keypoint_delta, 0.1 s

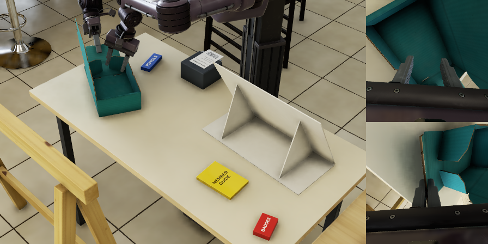R -338 1191 1856, 22 67 -71, 20 -74 -64, 3. L -241 1101 1622, -31 95 -2, -92 -29 26, 48. Base. Camera 1240, 0 65 76, 100 0 0

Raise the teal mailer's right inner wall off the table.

R500500500498504503500498497 L480501540503501497507501530
